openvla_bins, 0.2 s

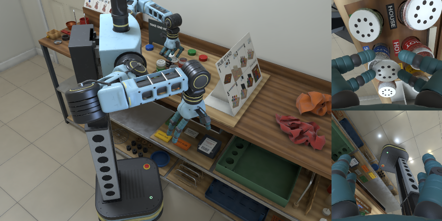R 78 63 902, -2 74 67, -88 30 -36, 112, tips 19 -66 131, 19 66 131, -19 66 131, -19 -66 131. L 32 -288 1502, -3 73 68, 74 -45 51, 30, tips 19 23 109, 19 -23 109, -19 -25 110, -19 25 110. Base. Camera 966, 2 -74 -67

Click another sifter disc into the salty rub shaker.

128 128 128 128 128 128 255 128 128 128 128 128 128 128 128 128 128 128 128 130 137 128 127 137 137 69 128 128 128 128 128 128 128 128 128 128 128 128 128 128 128
